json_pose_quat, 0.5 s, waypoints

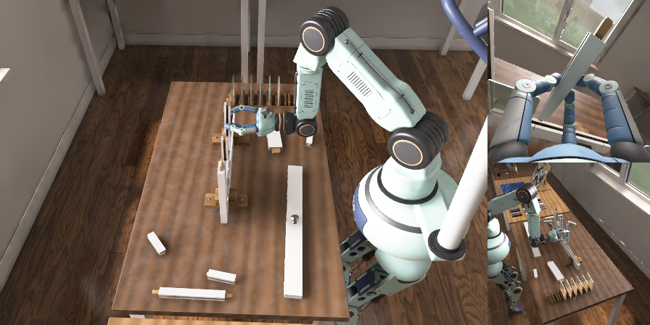R 496 -229 201, 100 3 0, 3 -100 -7, 22, tips 0 -21 148, 14 10 146, -15 10 147. Base. Camera 414 805 1097, 2 -69 -72, -100 -3 0
{"arm": {"position": [0.496, -0.229, 0.201], "rotation": [0.033, -0.708, 0.015, -0.705], "gripper": 0.022, "thumb": [0.000, -0.021, 0.148], "index": [0.014, 0.010, 0.146], "middle": [-0.015, 0.010, 0.147]}, "base": [0.000, 0.000, 0.000]}

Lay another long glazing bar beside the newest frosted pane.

{"arm": {"position": [0.496, -0.220, 0.199], "rotation": [0.027, -0.717, 0.015, -0.696], "gripper": 0.007, "thumb": [0.000, -0.006, 0.141], "index": [0.010, 0.000, 0.142], "middle": [-0.010, 0.000, 0.144]}}
